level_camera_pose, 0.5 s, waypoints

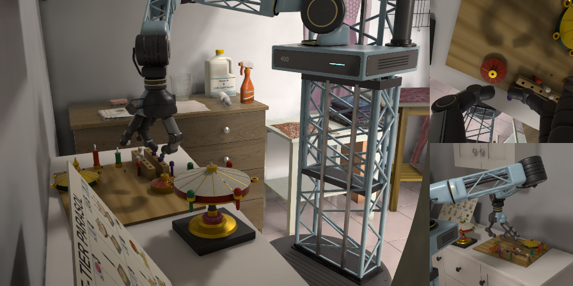R -160 370 1112, 1 100 -1, -76 1 66, 22, tips 0 -24 158, 30 125 157, 0 22 160, -30 124 157. Base. Camera 1283, -1 30 95, 100 2 0
R460592528501600499424501566022t500500500i500500500m500500500r500500500 B500500500

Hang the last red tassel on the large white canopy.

R441601546500600499431501573023i500499500
